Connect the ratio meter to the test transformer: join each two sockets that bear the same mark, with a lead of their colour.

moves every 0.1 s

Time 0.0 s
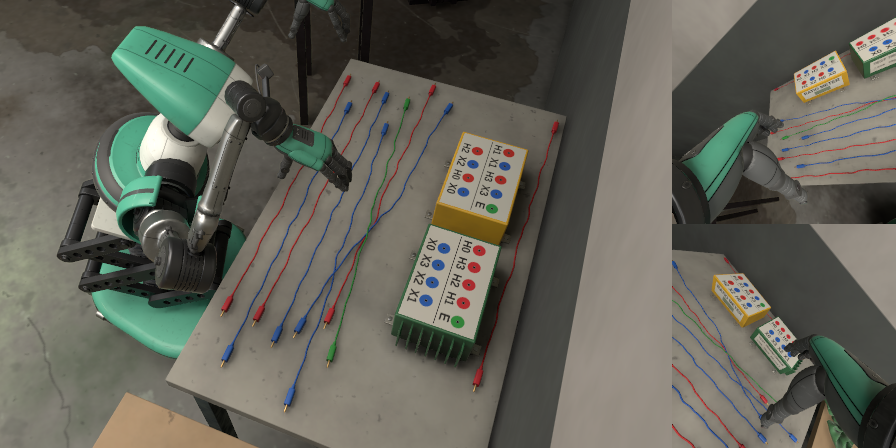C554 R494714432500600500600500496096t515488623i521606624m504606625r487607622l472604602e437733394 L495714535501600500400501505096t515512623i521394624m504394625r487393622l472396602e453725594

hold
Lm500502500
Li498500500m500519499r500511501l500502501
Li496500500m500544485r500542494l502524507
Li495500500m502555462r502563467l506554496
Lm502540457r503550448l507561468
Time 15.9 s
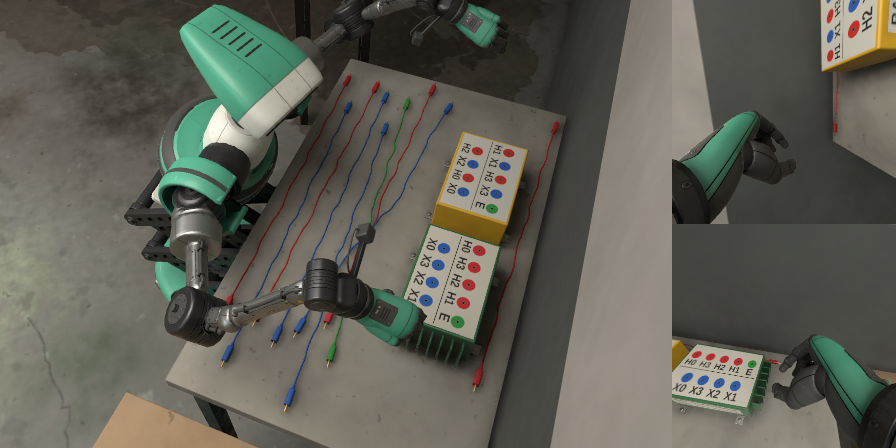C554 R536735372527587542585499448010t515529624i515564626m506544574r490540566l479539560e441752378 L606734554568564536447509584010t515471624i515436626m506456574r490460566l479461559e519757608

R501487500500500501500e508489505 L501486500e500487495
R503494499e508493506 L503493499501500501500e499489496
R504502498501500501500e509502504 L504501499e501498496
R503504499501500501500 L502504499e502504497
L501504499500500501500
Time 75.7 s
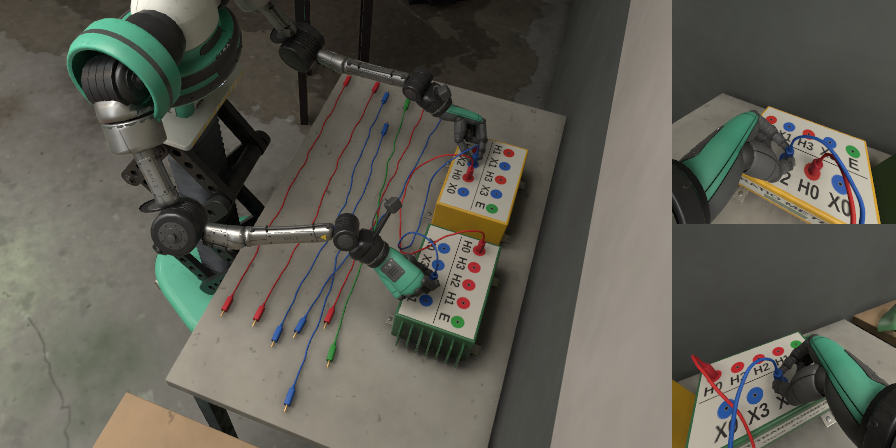C554 R556769408563572529546495411004t517534624i516560625m506545563r490543556l478541551e429742422 L591768493522574436405501469005t516467624i516441626m507454562r490456555l477458550e485746563

R496492498t500499499i499502499e496497492 L498493504t500502500l501500500
R491485496500499501500t500498499i499503499 L497486509t500505500i499495499m500500502r500501502l501500501
R485476493497498503500t500498499i500502500 L493477516503501500500t500504500m500503504r500500504l502502505
R480470491494497505500t500497500m500499503r500499502l500499501 L490471522507502500500t500502500i500497500m500502508r500502504l501503506
R480470490490495508500t499497501m500498504r500497504l500499503 L489471525512504501500m499501504r500502506l501503505
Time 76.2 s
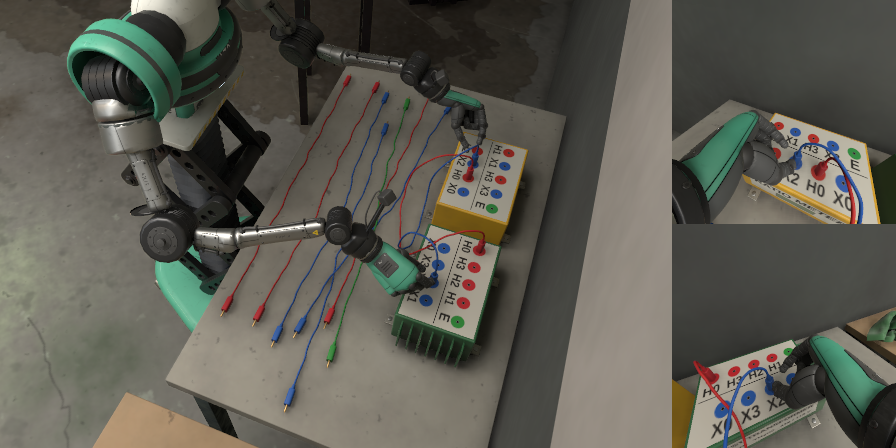C554 R550760405560575527548493413008t517531623i515563625m506545564r490543557l478541551e424740415 L588760499521577439405503470010t515471624i515435625m507456566r490457559l478460554e485746568

R481476490488494511500t499498501i500500501m500499507r500498506l501497504 L490475526515505501500m499500503r500501503l501501504
R482481490487494512500m500500505r500499503l501499505 L489480527517505501500m500501504r500500502l501500504
R480485490487494512500i499500500m500500503r500500502 L488485528518505501500r500500502l501500502e508489524
R479488489487493511500t499500500m500500502r500500502l500500503 L487489529518505501500m500501503r500500502l500500502
R477492488487493511500m500500502 L486493530518505501500m500500502r500500502
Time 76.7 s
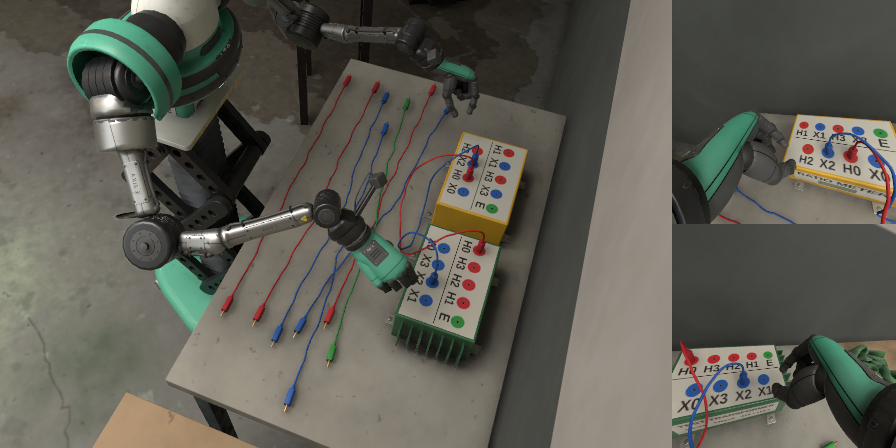C554 R539751399541590513560484421010t516529624i515564625m506543570r490540562l479539557e421732406 L582750515517591463402510480010t515471624i515435626m507457572r490459563l479461559e489741580

R477497487486494512500m500500502r500500502l500500502 L485497530518505501500r500500502
R477502487486494512500m500500502r500500502 L485500530518505501500
R478506488487494512500m500500502r500500502 L486503529518505501500m500499501r500501501
R478509489487494512500r500500502 L486506529518505501500
R479512489486493512500m500501502 L486509529517505501500r500501501
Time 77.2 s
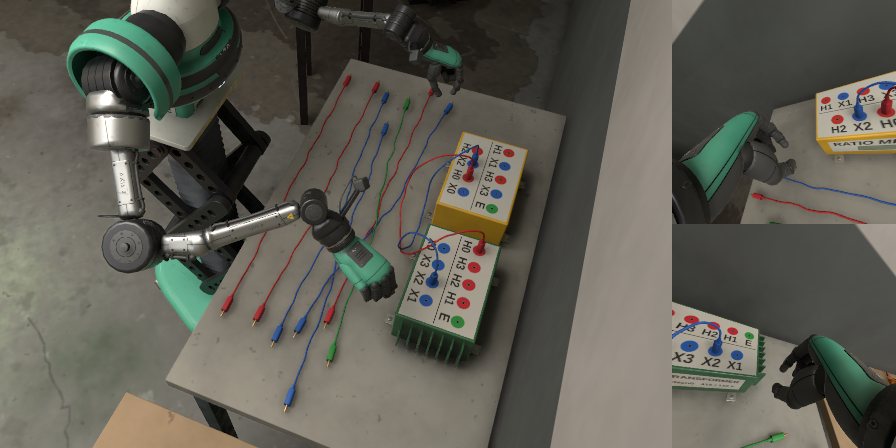C554 R526752392520598493572480433010t515529624i515564625m506543573r490540566l479539559e415725399 L574751532514599494401513492010t515471624i515435626m507457574r490459566l478461560e487737592

R480514489486493512500m500501501 L486512528517505501500
R481517491487494511500 L487514527518505501500
R482518491487494511500e492492495 L487516527518505501500
R483521492487494512500e494494496 L487518526518505501500
R484522492486494512500 L487520525517505501500
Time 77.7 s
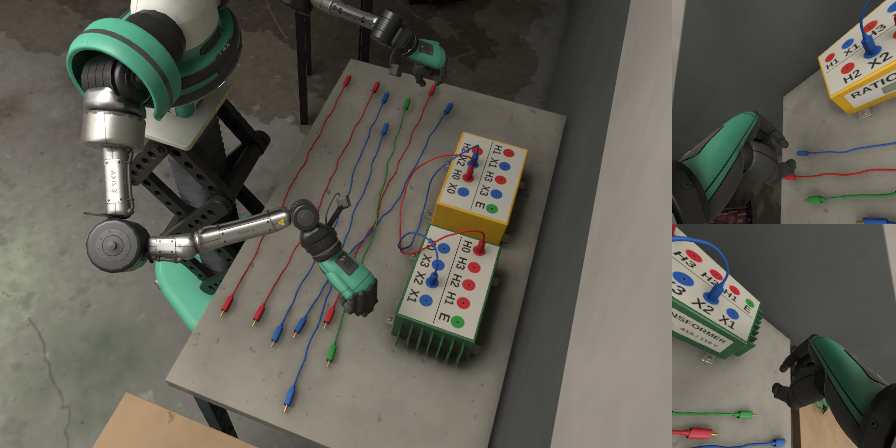C554 R515761386502595470583482447010t515529624i515564625m507544574r490540566l479539559e410721397 L567759547513596524401512506010t515471624i515435626m507457574r490460566l478461560e483732603

R486524493486494511500 L488523523517505500500
R487524494486494511500 L489525522518505500500
R488526495487494512500 L490527520518505501500
R490527496487494512500 L491528519518505501500
R492528497487494511500 L491531516517505501500
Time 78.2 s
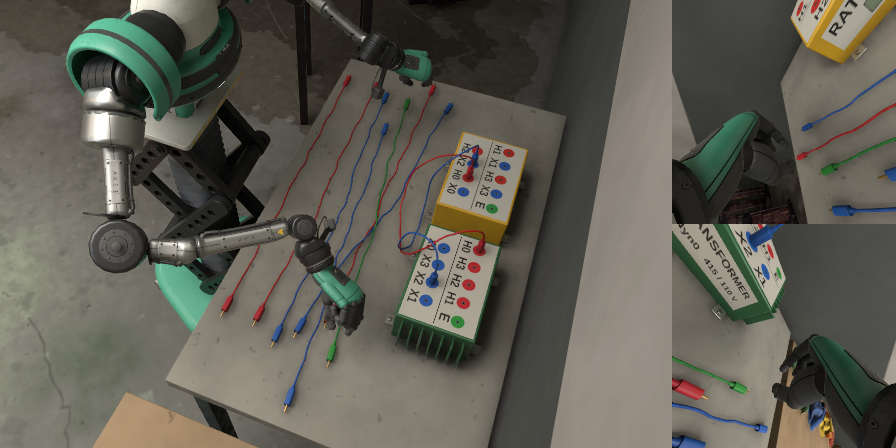C554 R508774382487584447591489461010t515529624i515564625m507544574r490540566l479539559e409723398 L562772560516584552402508518010t515471624i515435626m507457574r490460566l478461560e479730608

R493529498487494511500 L492533513517505500500
R494528499487494511500 L494533509516505500500
R496527500488494510500 L496531506515504501500e501508491
R498524500491495508500 L497526503511503501500e502507491
R499519500494497505500 L499521501507502500500
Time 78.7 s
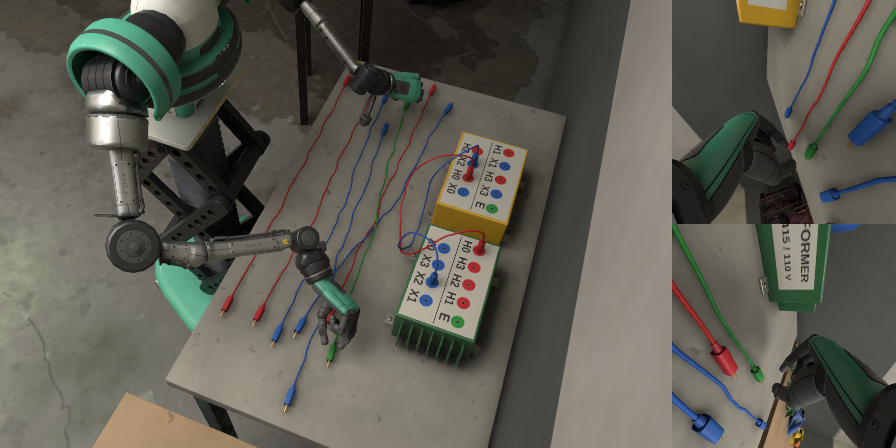C554 R505788381479567428596499472010t515529624i515564625m507544574r490540566l479539559e413729402 L559787565520567572404501527010t515471624i515435626m507457574r490460566l478461560e478733605

R499510500497499502500 L499512500
R499504500 L499504501501500500500
hold
hold
R501504501 L500504500
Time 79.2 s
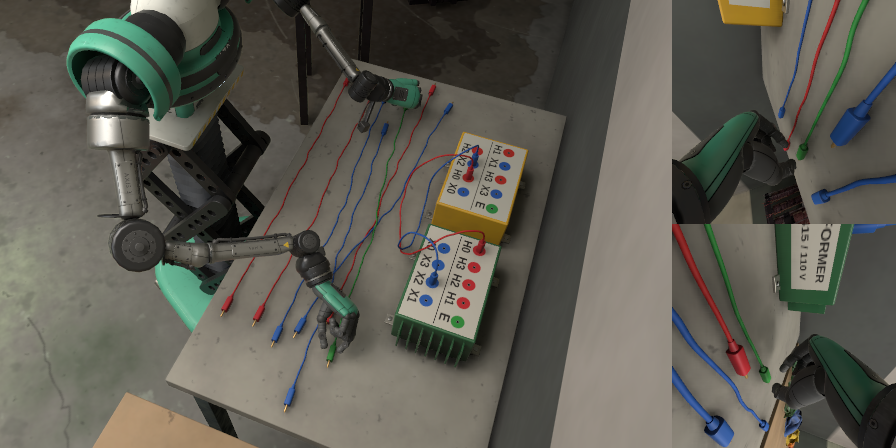C554 R505791381479564426596500472010t515529624i515564625m507544574r490540566l479539559e414730403 L559791566521565573404500527010t515471624i515435626m507457574r490460566l478461560e478734604

R501509501500501500500 L500508500
R501512502 L499511500
R501512501 L499512500
R500510500 L500510500
R500507500 L500507500
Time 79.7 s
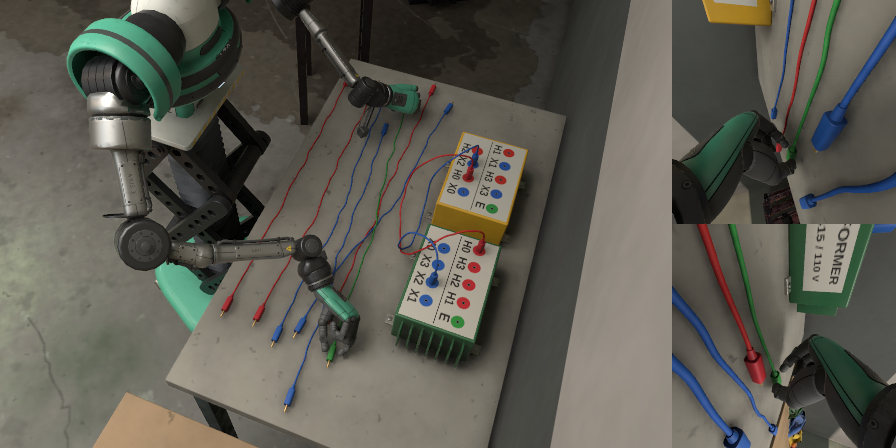C554 R506797381478564427596500472010t515529624i515564625m507544574r490540566l479539559e415732405 L559796566521565573404500527010t515471624i515435626m507457574r490460566l478461560e478736602

R500504500
hold
L500500500
hold
Rt500502500i500497500 Lt500498500i500504500
Rt500504500i500495500 Lt499496500i500506500
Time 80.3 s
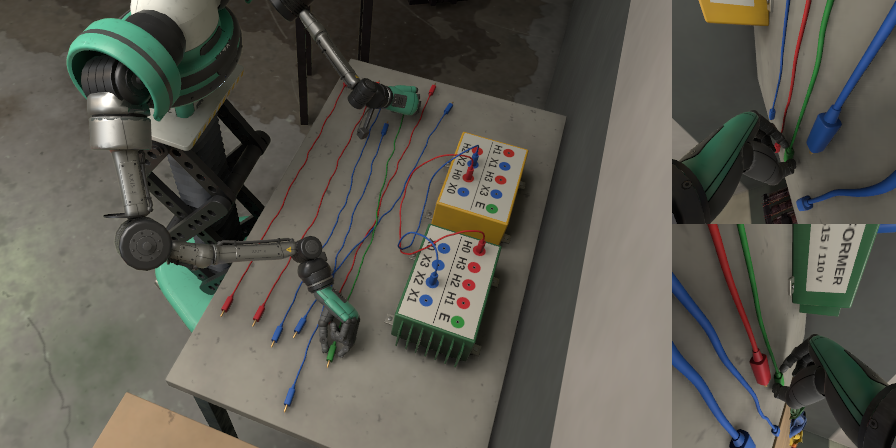C554 R506798381478564427596500472009t515530624i515564626m507544574r490540566l479539559e416733406 L559797566521565573404500527008t515470624i515437626m507457574r490460566l478461560e477736602

Rt500504500i501495500 Lt500496500i501506500
Rt500504500i501493500 Lt500496500i501507499
Rt500504500i501493499 Lt500496500i501507499
R499500500t500504500i501492499 Lt500499500i500503499
Rt500503499i501494498 Lt501494498i501507498m500500499r500500499l501500499
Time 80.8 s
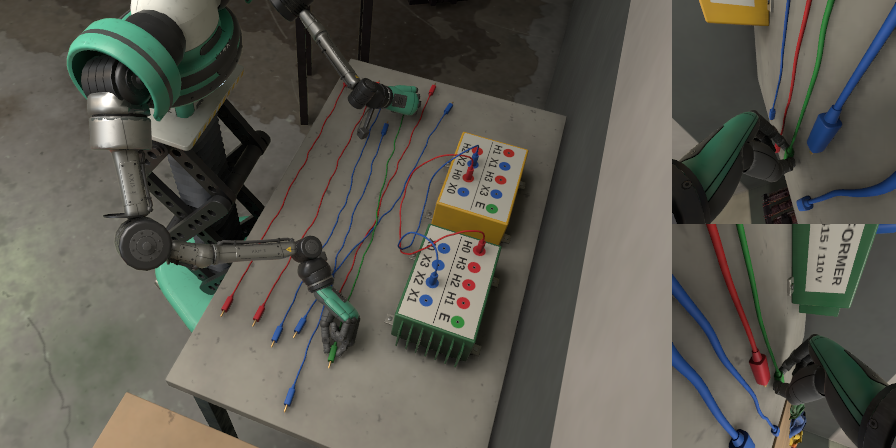C554 R506797381478564427596500472003t515534625i516559626m507544574r490540566l479539559e415733406 L559797566521565573404500527003t515467625i516442626m507457574r490460566l478461560e477736602

Rt501509497i502489496m500500497r500500498l500500498 Lt501488496i502512496m500500497r500500497l501500497
Rt502514495i503485494r500500497l501500497 Lt501490497i502510497
Rt501510497i502490497m500500497r500500497 Lt500495499i501507498m500500497r500500497l501500497
R500499500t501508497i501491497m500500497r500500497l501501497 L499499499m500500497r500500497l501500497
R502493503502501498500t501509497i501490496m500500497r500500497 L499492496499500500500m500500497
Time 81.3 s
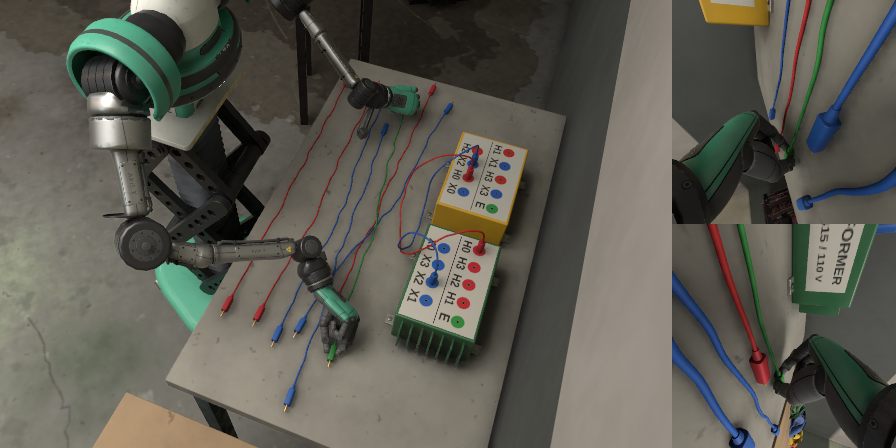C554 R505797381478565427596500471002t515534624i516558626m507544570r490540562l479540556e415733406 L559797565521565573404500527003t515467625i516443626m507456569r490460562l479461555e477736602

R504484505504502496500t501508498i501491497m500500497r500500497l500500498e500494494 L499482492496500500500t501494498i501506498m500500497r500500497l500500498
R506474506507504494500t501506498i501494498m500500497r500500497l500500498 L501470485491499501500t501493498m500500497r500499498l500499498
R509467507510505492500m500500497 L503461478487498502500
R512464506513506490500m500500497r500501498l500501499 L507457471484497502500
R515463505514507489500l500501499 L509458467483497502500m500499499r500499499l500499499
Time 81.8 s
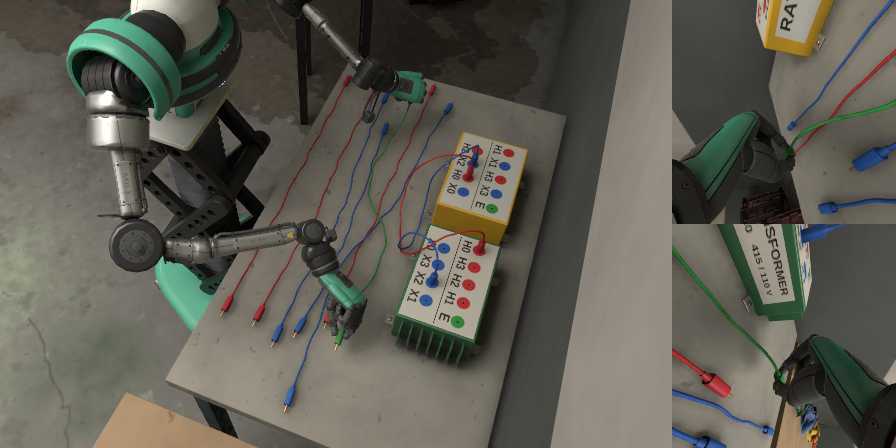C554 R510783385483579441593492463003t515533624i516558626m507544565r490541559l479540553e414729402 L560779554517579558403503524003t515467624i516443626m507456566r490459559l479460553e479734603

R518464503514507489500 L513460463483497502500e516502484
R520465501514507489500r499501499 L515463461483497502500
R521466500514507488500 L517466460482497502500
R522467500513507488500 L518469459482498502500
R524469499513507489500 L519471458482498502500
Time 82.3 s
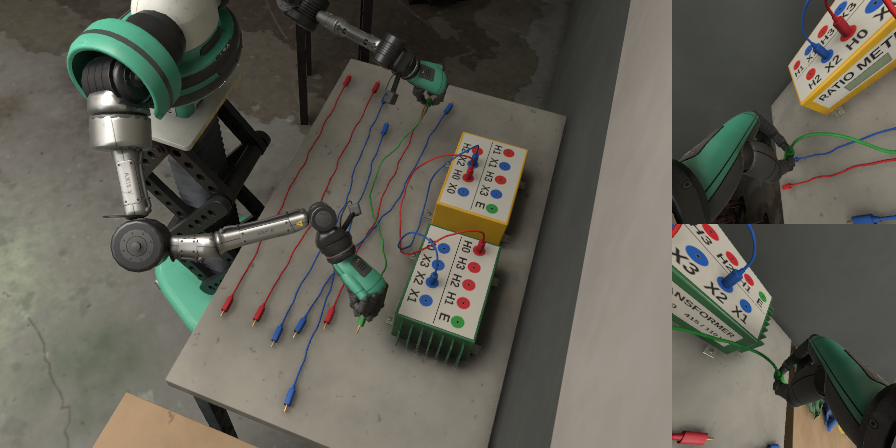C554 R521765387495593464584484449003t515533624i516558626m507544565r490542558l478541552e418727401 L568762532512594531402506519003t515467624i516443626m507455566r490459558l479459553e488737591

R525471498514507489500 L519473457483497502500
R527472497514507488500e517496502 L520475457483497502500
R528473497513506488500 L520476456482498502500t501493498r499499499
R528474497513506489500 L520477456482498502500
R529476498514507489500 L520480455482497501500t501491497i501508497m500500499
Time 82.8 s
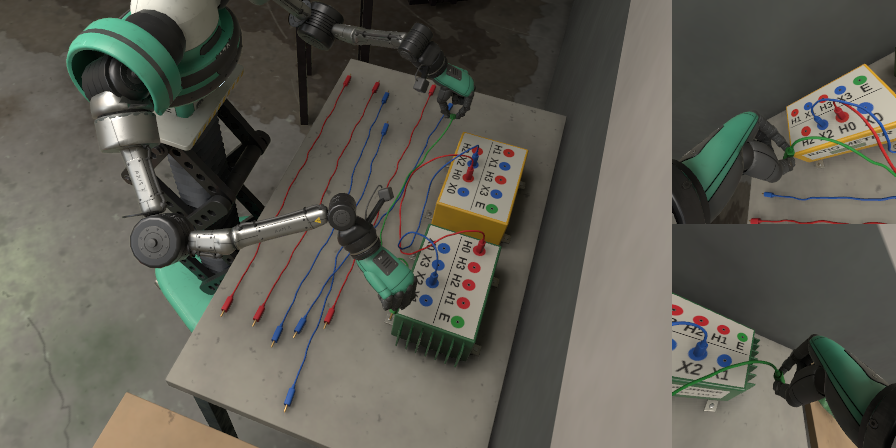C554 R537751386512599488574483435003t515533624i516558626m507544565r490542558l478541552e427726403 L578749507506600500401506512003t515467624i516443626m507455565r490458558l478459552e497736571

R530477497514507488500 L521482455482497501500t501490497i502509497m500500498r500499499l500499499
R531479497513507488500 L521484454482497502500t501489496i502511496
R533482497513507488500 L521486454483497502500t501488496i502512495r500499498
R534486497513507488500 L521489453483497501500t501487496i502514495m500500499l500500499e512484474
R535493498514506488500t501508498i501493498 L521493453482497501500i502513495e515479483
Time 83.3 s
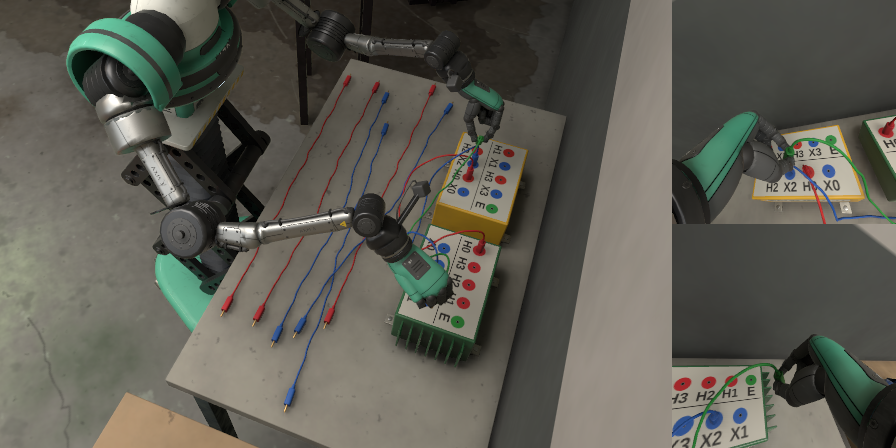C554 R555742385533594510562487422003t515533624i516558626m507544565r490542558l478541552e440724408 L589742481503595470400505505002t515466624i516443625m507455563r490457556l478458551e504729553

R534501498514506488500t501509498i501492498r500501499 L521498453482497501500e516477487
R528515499513507488500t501510497i501490497m500501499l500500499 L520509456482497501500t502486496e510482484
R519529499513507489500t501511497i502488496m500501498l500501499 L518522461482497501500e502490479
R510535499512507489500t501513496i502487495r500501499 L512535473482497501500e494503485
R503536499511507490500t502514496i503486495 L506543486484497501500
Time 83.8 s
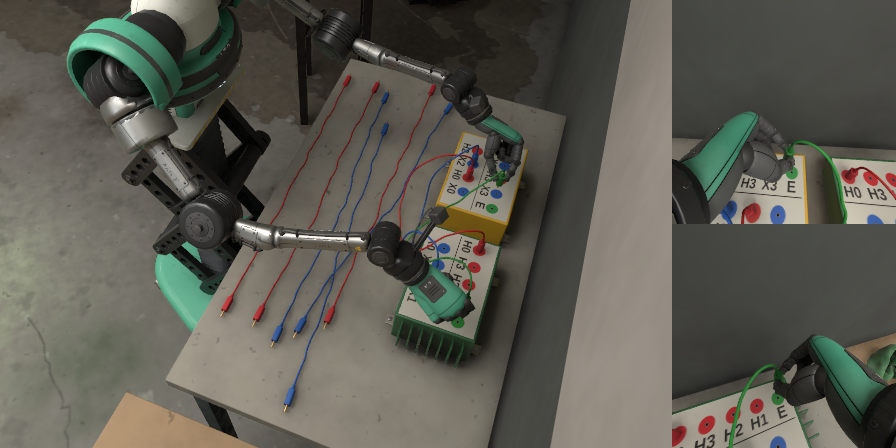C554 R567750385551582525551495414003t515534624i516557626m507545563r490543557l478542551e447726415 L597749461502583444400502500002t515466624i516443625m507455563r490457556l478458551e507722544

R499532500509505492500 L502540497489498501500
R499522500506503495500t501510497i501491497 L501528501493499500500
R499512500t501506498i500494498 L500515502t502489496i502511496
Rm500500501 Lt501493498i501507498
Rr500499501l501499501 Lt501494498i501505498r500500501l501500501
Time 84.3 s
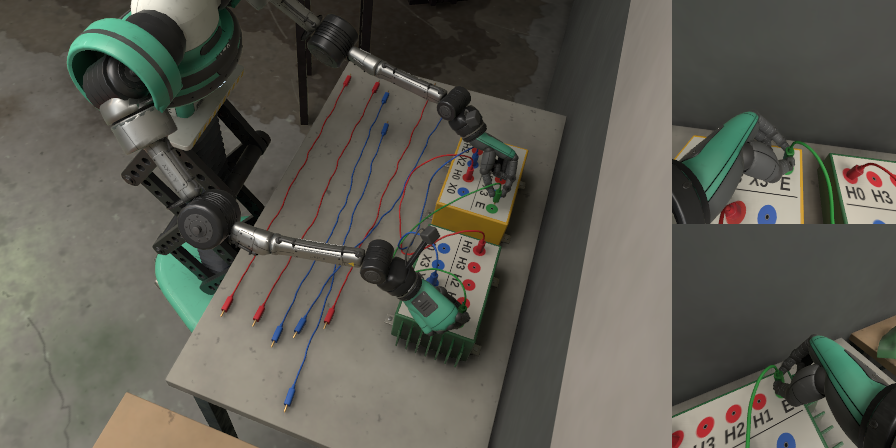C554 R567761385558575530547499412003t515534624i516558626m507545563r490543556l478542551e445730418 L598761459502576435400501499002t515467624i516443625m507455563r490457556l478458551e505725543

Rm500499502 Lm500500501
Ll501501501
Lt501494499m500500502r500501501
R500499501
hold
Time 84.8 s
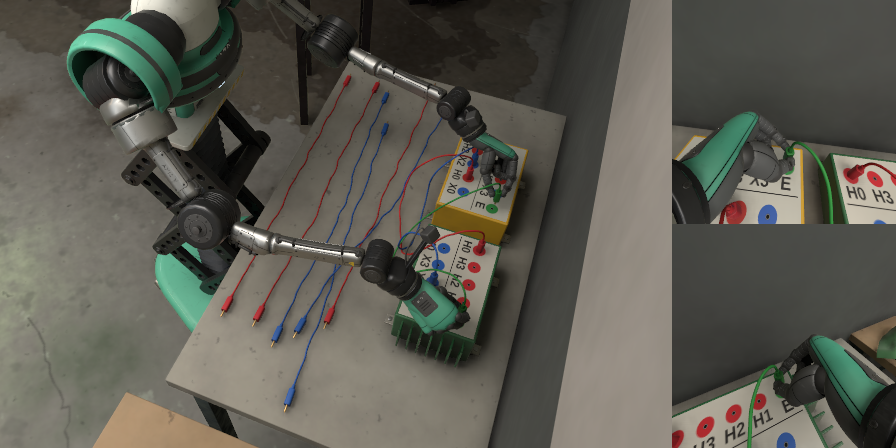C554 R567761385558576530547499412003t515534624i516558626m507544565r490542557l479541552e445730418 L598761459502576435400501498003t515467624i516442625m507455565r490458557l479459552e505725543

L499500500
hold
L500500500
hold
R500501500501500500500 L500501500499500502500
R500504500502500501500 L500504500498500505500
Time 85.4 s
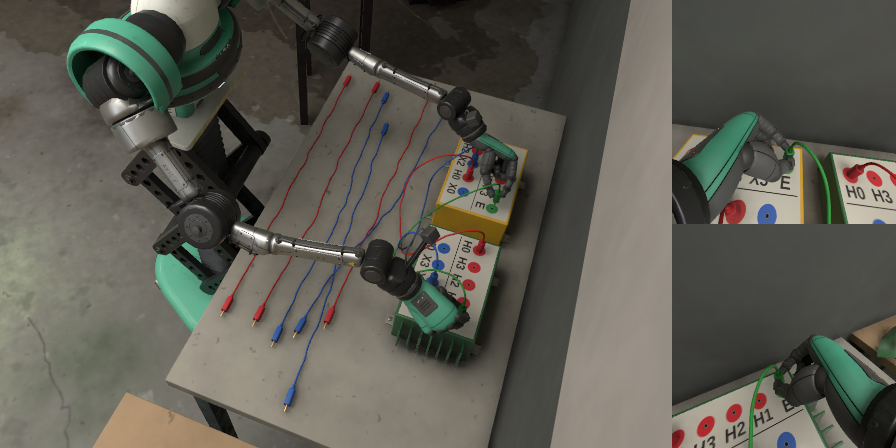C554 R567761385558575530547500412003t515534624i516558626m507544565r490542557l479541552e446730418 L598761459501575434400500498003t515467624i516442625m507455565r490458558l479459552e505725543

R500507500503500501500 L500507500497500505500
R500509500502500501500 L500508500497500504500
R500509500t502507498 L499508500
R500508500 L499506500
R500507500 L499506500
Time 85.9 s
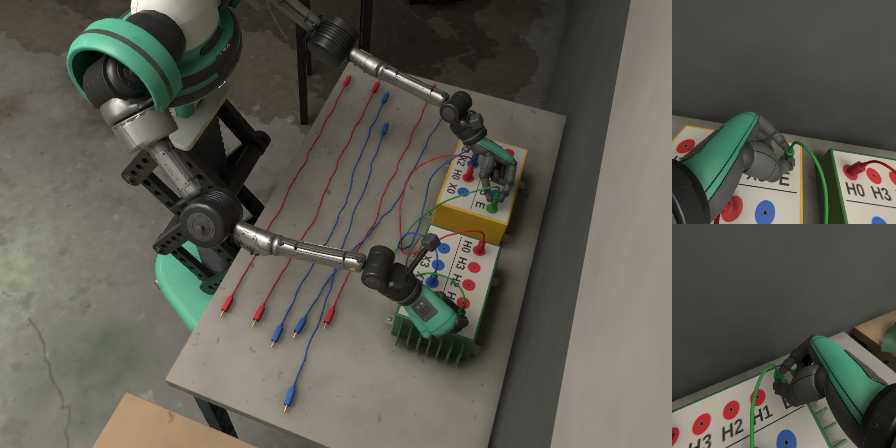C554 R567766385557575532547503412003t516534624i516558626m507544565r490542557l479541552e447730419 L598765459497573432400494499003t515467624i516442625m507455565r490458558l479459552e505724541

R499505500 L500505500
R499504500 L500504500
Rt502508498i501493498 Lt501492497i500507498
Rt501509497i501491497m500501499r500501499 Lt501491497i501508498m500500499r500499499
R501503500t501511497i501490497l500501499 Lt501489496i501510497m500500498l500499499
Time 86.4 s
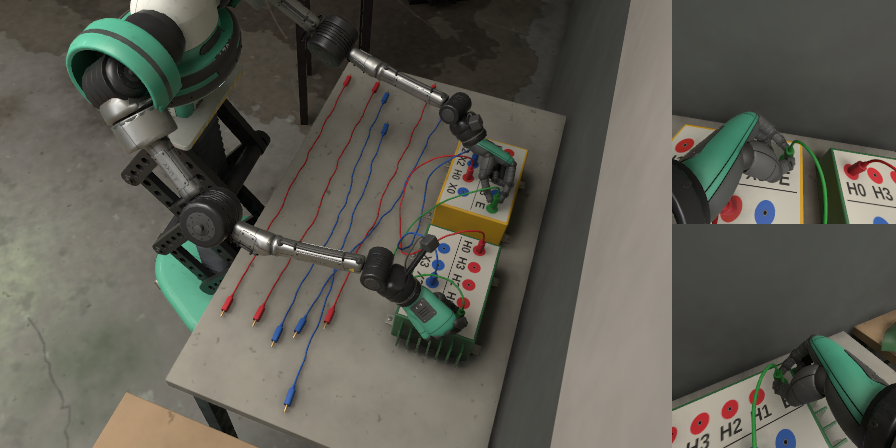C554 R567766385558575532547502412003t516534624i516558626m507545564r490542557l479541552e447730419 L598766459497573432400495499002t516466624i516442625m507455565r490458557l479459552e505723541

Rt501512496i501488496m500501498 L500503500t501489496i502512496
Rt501513496i502487495 Lt501487496i502513496
Rt501514496i502486495r500500499 Lr500500499
R500504500t502523491i504477490m500499501r499500500 L499504500t502477491i504523490m499500501r499500500l500500501
R500506501t504536482i507465481 L499506500t504465482i507534480
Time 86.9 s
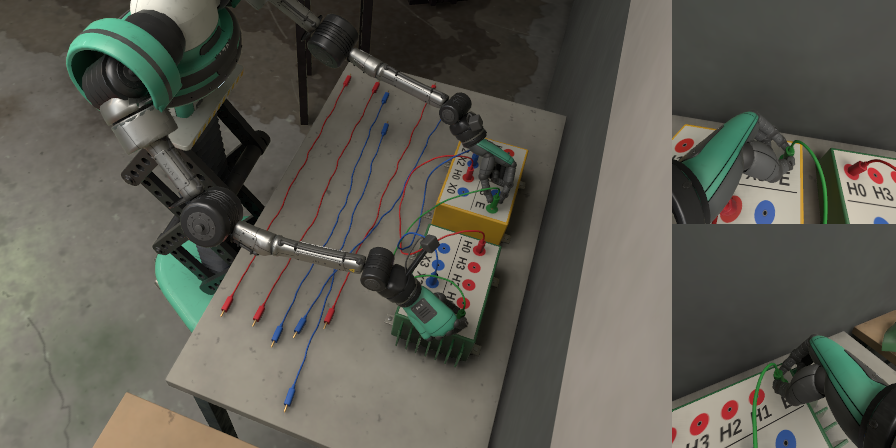C554 R567766385558575532547502412002t516535624i516557626m507545563r490543556l478542551e447730419 L598766459497573432400495499002t516466624i516443626m507455563r490457556l478458551e505723541

R499508501t505538479i508463477 L499508500t505462480i507537478m499500500
R499511501i507462477m500500499 L499509500t506462479i507537477m500500499r500500499l501500499
R500512501r500500499 L499511500
R500514502501500501500 L499514500
R500516502 L499516500t506463480
